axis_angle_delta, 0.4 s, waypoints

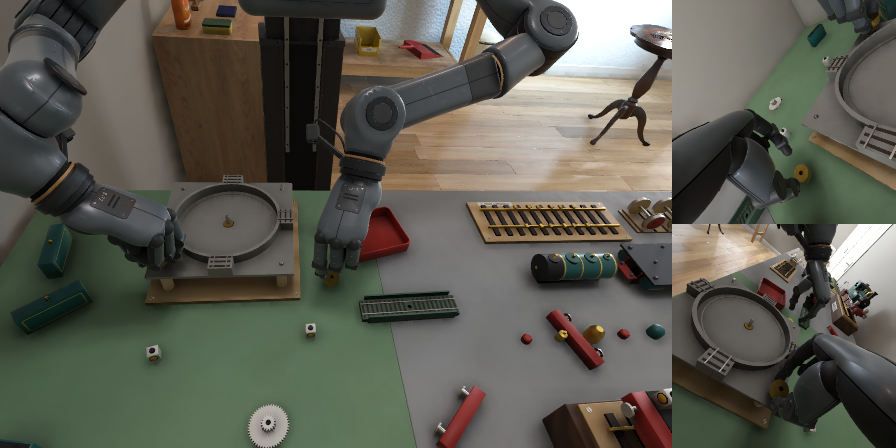R 537 -269 80, 0 -1 -100, 16 99 -1, 8, tips 16 29 123, 25 63 125, 6 45 63, -14 43 56. L 550 -16 59, 5 4 -100, -89 46 -2, 17, tips 16 -23 123, 26 -70 125, 6 -43 73, -13 -40 64. Base. Camera 903 -113 510, -68 18 -71, 17 98 9

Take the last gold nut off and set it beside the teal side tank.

right position: -0.1 0.2 0.1; rotation: 0.02 -0.01 1.00 31.6; gripper: 0.0; thumb: 0.3 1.3 -0.4; index: -0.1 -1.5 -0.5; middle: 0.0 0.0 0.0; ring: 0.0 0.0 0.0
left position: 0.0 0.2 3.7; rotation: -0.65 0.76 -0.04 1.8; gripper: 1.7; thumb: 0.0 0.0 0.0; index: 0.1 0.0 0.0; middle: 0.0 -0.1 0.2; ring: 0.0 0.0 0.3
base: 0.0 0.0 0.0
